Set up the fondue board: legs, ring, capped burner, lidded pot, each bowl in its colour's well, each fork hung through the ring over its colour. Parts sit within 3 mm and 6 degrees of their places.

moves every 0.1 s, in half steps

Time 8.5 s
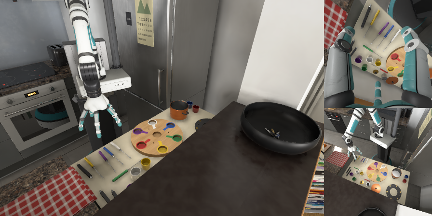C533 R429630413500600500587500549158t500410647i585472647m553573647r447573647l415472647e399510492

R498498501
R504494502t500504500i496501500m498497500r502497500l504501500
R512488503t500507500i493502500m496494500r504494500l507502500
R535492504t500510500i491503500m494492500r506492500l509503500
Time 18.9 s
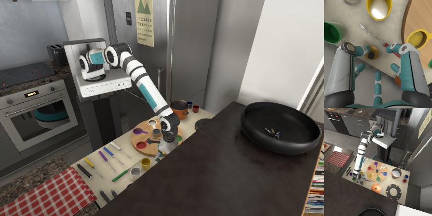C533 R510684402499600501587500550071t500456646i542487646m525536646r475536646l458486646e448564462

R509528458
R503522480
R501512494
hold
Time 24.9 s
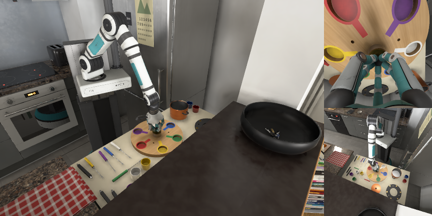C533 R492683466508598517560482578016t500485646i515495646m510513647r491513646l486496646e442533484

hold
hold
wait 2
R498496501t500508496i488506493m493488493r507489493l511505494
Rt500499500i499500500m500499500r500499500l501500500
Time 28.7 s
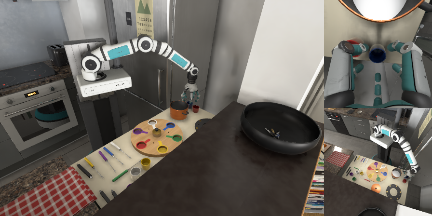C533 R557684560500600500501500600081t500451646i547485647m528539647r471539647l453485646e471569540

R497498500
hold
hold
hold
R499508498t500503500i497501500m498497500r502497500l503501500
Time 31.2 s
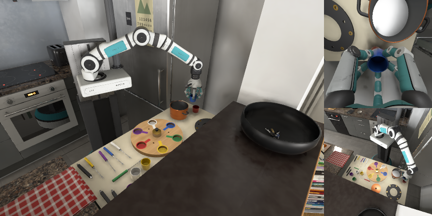C533 R559664537501600501515499599046t500469646i530490646m518525646r482526646l470490646e467554528

R446480390498520501500
R431496397498520501500m481471480
R422508404500518500500
R415520411500516500500
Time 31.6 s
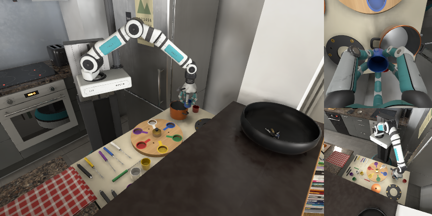C533 R545663514501600501530499595046t500469646i530490646m518525646r482525646l470490646e460541517

R409530418498514501500
R408540426498514501500
R411550434498512501500
R422562448498508501500
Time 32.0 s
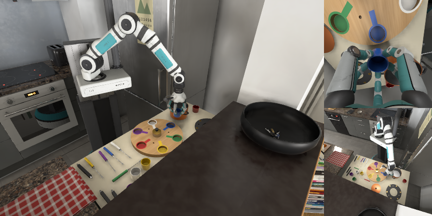C533 R525672497500600500540500592046t500469646i530490646m518525646r482525646l470490646e455536509

R438568464500506500500
R463556480500504500500
R484536492
R494516499
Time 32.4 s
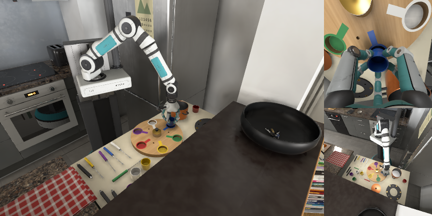C533 R516685491500600500542499591046t500469646i530490646m518525646r482525646l470490646e457540505

Rm482471480r519473482l530512482
hold
hold
hold
R496500501499500498500
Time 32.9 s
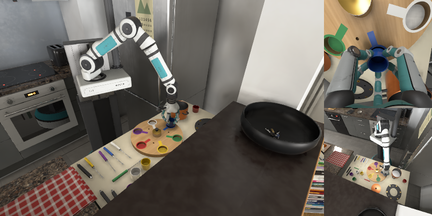C533 R516685491500600500542500591046t500469646i530490646m518525646r482526646l470490646e457540504

R494504502497500500500
R497514502
R498520501
R498520501
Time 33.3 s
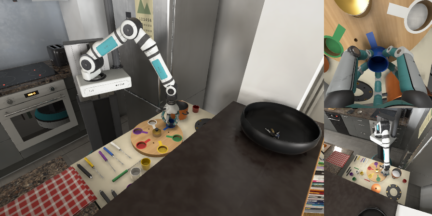C533 R516689492500600499542501591046t500469646i530490646m518525646r482526646l470490646e459542505

R498516501
R497508500i469512482m482470480r518472482
hold
hold
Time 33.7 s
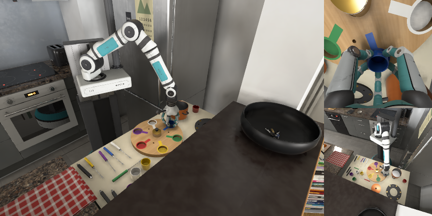C533 R516691491500600499542501591046t500469646i530490646m518525646r482526646l470490646e460544504

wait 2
Rt500512495i483506493m490484492r510485493l517506493
R497496502t500499500i499500500m500499500r500499500l501500500
Ri501500500m500501500r500501500l499500500
hold
Rt500500499i500500499m500500499r500500499l500500499
Rl500500499
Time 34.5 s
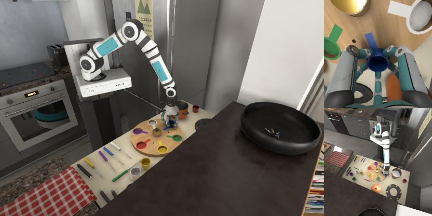C533 R516691492500600499542501591051t500467646i532489646m519527647r481528646l468489646e460544504

Rt500496500i504499500m503503500r497503500l496499500
R497496500t500490500i508497500m506508500r494507500l491497500
R497484500t500488500i511497500m508510500r492510500l488497500
R499470498t500488500i511496500m507510500r493510500l488496500
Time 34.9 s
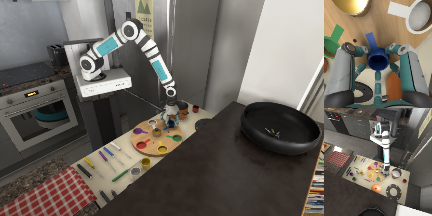C533 R516689491500600499542501591071t500456646i541487646m525535647r474535646l459487646e459543504

R494456489499504498500l493498500
R490450473499506498500r498503500
R484456442501512502500
R480466413502518503500i501500500
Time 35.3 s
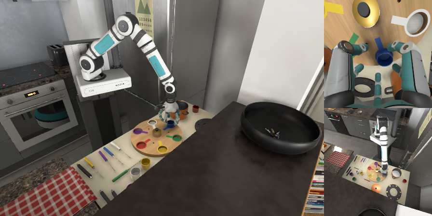C533 R514680482500600499549501587081t500451646i546485646m529539647r472539646l454485646e454537502

R476476393502520503500
R474480387501520504500
R473484386501522504500
R473488386502522503500
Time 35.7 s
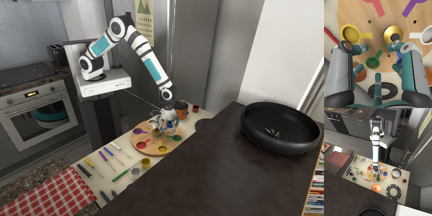C533 R508676457497600501562501578082t500451646i546485646m529540647r472539646l454485646e450537490

R472492384501520502500
R472492384500518503500
R473494386500518503500
R473496386500518500500
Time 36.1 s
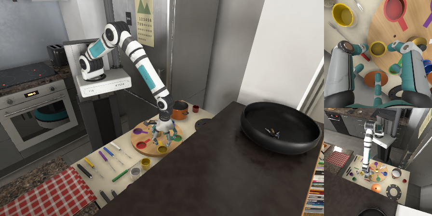C533 R503675431496600503573501568082t500451646i546485646m529540647r472539646l454485646e446542477

R472498384499518498500
R472500384499516498500
R473504386499516498500
R473506386497514500500
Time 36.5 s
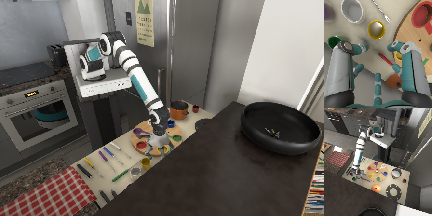C533 R497676405497600504581500558082t500451646i546485646m529540647r472539646l454485646e442551464

R473508386496514498500
R472512389495512496500
R475518399495510496500
R479524414495510496500
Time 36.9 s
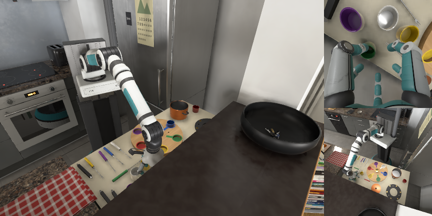C533 R492679381499600501586500551082t500451646i546485646m529540647r472539646l454485646e439566453

R486524443
R493520473
R496510491
hold
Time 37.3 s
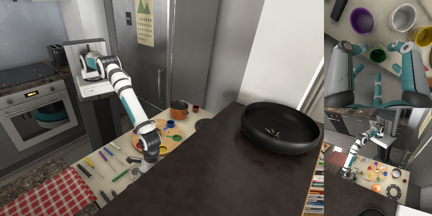C533 R490683375500600500587500550082t500451646i546485646m529540647r472539646l454485646e438575449

R497498502499502498500
hold
R497498502500500500500
hold
R498498501
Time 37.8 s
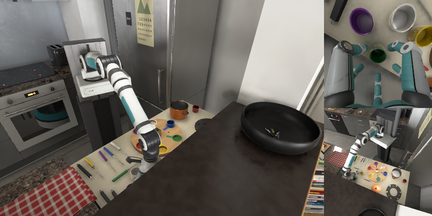C533 R490683375500600500587500549082t500451646i546485646m529540647r472539646l454485646e438574449

hold
Rt500501500i499501500m499498500r501499500l501500500
R498506501t500504500i495502500m497496500r503496500l504501500
R500514500t500508500i492503500m495493500r505493500l508502500
R500524500500498500500t500510500i490503500m494491500r506491500l510503500
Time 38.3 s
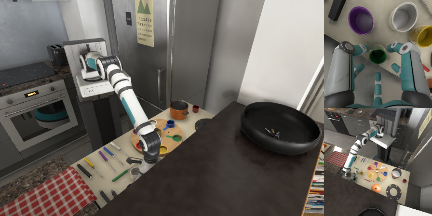C533 R491685375500600500587500549073t500455646i543486646m526536647r474536646l457486646e438576449

R497528500t500511500i489503500m493490500r507491500l511504500
R496530501t500511500i489503500m493490500r507491500l510504500
R496526501t500511500i489503500m494491500r506491500l511504500
R497516502t500504500i495502500m497496500r503496500l504501500
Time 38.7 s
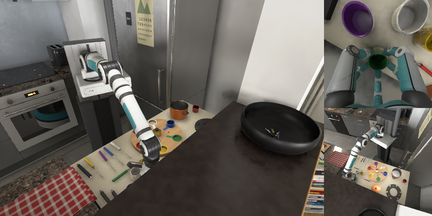C533 R491692375500600500587500550049t500468647i531489647m519526647r481527647l468490647e438581448

R498508501t500503499i494503498m495494497r504495498l506502498
Rt500512494i481507490m487482489r511484490l518506491
Rt500521489i470511482m481473481r518475482l529510483
Rt500523488i467512480m479472479r519473481l531511481
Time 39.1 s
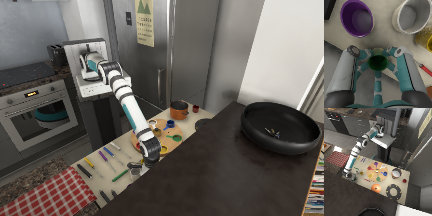C533 R491692375500600500587500550046t500469646i530489646m518525646r482525646l470490646e438582448

Ri468512481m480472480l530511482
hold
R497500502
R498490504
R501474512
R513458538500496500500
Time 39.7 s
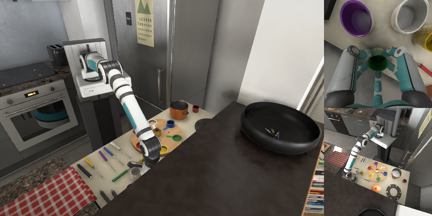C533 R491691376500600500587500550046t500469646i530489646m518525646r482525646l470490645e439579449

R524452567500490500500
R536458593500488500500
R541466606500486500500
R543474612500484500500
